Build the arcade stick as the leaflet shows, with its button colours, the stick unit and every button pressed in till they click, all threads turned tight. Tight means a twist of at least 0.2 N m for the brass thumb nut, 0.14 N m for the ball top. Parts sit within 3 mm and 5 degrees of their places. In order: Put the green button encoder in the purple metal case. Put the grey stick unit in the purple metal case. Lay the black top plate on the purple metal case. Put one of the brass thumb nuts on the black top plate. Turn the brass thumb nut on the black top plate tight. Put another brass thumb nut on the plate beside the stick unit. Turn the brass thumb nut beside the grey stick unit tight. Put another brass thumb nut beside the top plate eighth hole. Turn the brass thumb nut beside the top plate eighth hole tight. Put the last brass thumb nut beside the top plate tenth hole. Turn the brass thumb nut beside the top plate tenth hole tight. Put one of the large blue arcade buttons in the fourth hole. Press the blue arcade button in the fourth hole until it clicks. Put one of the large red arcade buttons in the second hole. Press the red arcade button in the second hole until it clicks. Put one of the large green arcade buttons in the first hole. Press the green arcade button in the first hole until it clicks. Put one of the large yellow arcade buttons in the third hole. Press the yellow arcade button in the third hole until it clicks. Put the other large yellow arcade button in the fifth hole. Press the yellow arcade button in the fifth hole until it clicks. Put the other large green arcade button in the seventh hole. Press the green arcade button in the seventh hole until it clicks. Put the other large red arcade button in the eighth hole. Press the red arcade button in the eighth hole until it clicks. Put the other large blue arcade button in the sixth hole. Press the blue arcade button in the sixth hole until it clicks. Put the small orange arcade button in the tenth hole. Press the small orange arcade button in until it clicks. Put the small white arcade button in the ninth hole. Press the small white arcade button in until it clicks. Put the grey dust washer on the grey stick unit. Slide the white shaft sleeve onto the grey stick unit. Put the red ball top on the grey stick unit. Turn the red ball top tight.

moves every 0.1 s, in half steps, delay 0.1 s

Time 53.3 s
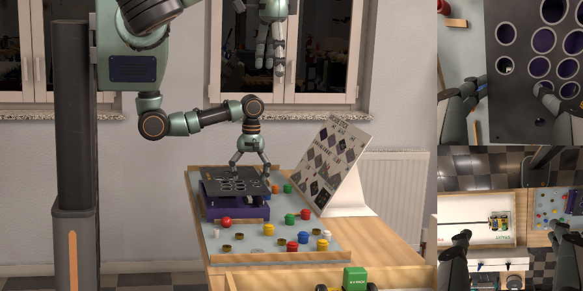C513 R528527550500600500488500599126t500425646i512574647m488574647e470497504 L528635710500600499401500487072t500546646i512457647m488457646e450589701

L496522502
L498516501
L498510501
L498506501
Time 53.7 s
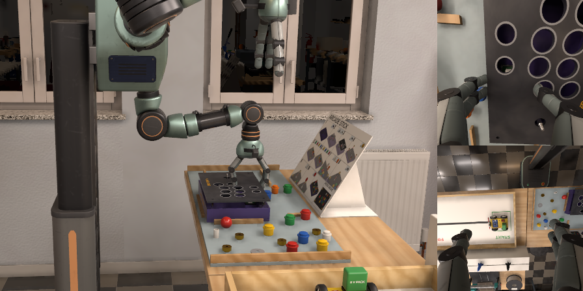C513 R528527550500600500488500599126t500425646i512574647m488574647e470497504 L528640710500600499401500487072t500546646i512457647m488457646e449589701

L496504502
hold
hold
hold
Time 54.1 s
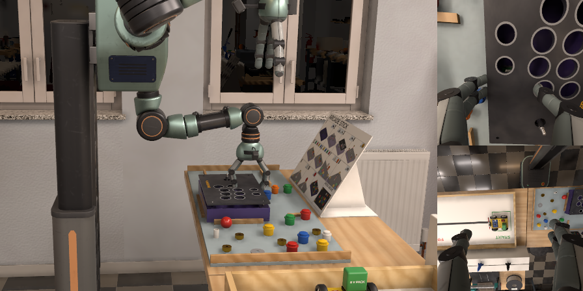C513 R528527550500600500488500599126t500425646i512574647m488574647e470497504 L528641710500600499401500487072t500546646i512457647m488457646e449590701

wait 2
L498504501498500501500
L501512502
L501514502498500501500
L498510501
L498506501
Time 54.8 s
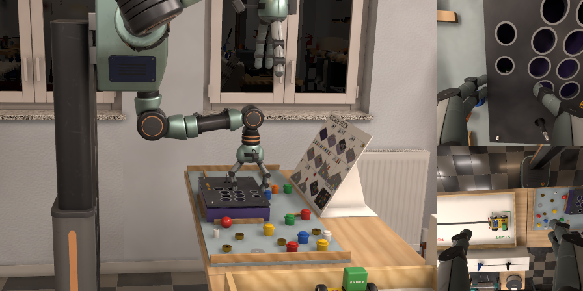C513 R528527550500600500488500599126t500425646i512574647m488574647e470497504 L528643710500600498401500487072t500547646i512457647m488457646e449589701

L498504501
hold
hold
hold
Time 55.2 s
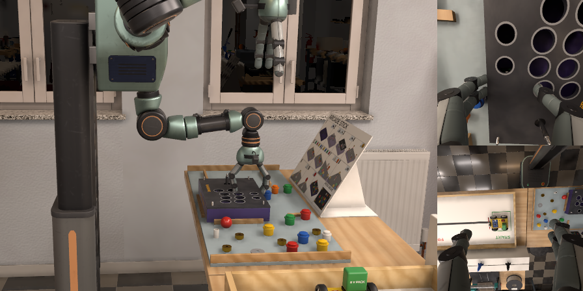C513 R527527550500600500488500599126t500425646i512574647m488574647e470497504 L528645710500600498401500487074t500548645i512457647m488457647e449589701

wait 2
L498500501t500481498i500516499m500516499
Lt500499500i500500501m500500501
Lt500501500i500499500m500499500
Lt500502500i500497500m500497500
Lt500503500i500497500m500497500
L498498501t500507500i500491500m500491500
Lt500507500i500493500m500492500
L496498502499500498500t500503500m500495500
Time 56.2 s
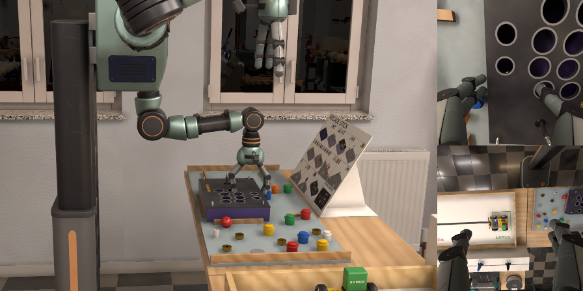C513 R528527550500600500488500599126t500425646i512574647m488574647e470497504 L528645710500600498401500487086t500553645i512450647m488450647e450589701

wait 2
Lt500499500
L498498501
hold
L498496501
L498492501
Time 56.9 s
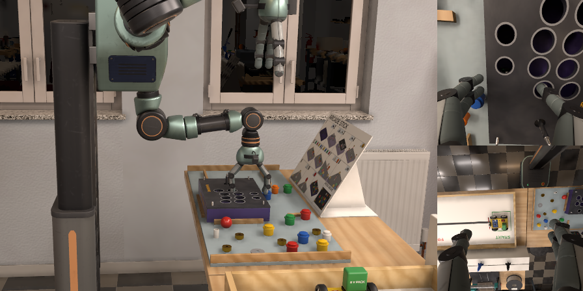C513 R528527550500600500488500599126t500425646i512574647m488574647e470497504 L528645710500600497401500487090t500554645i512448647m488447647e449589702

L498482501503500501500
L496474502
L498468501503500501500
L497476504503500501500
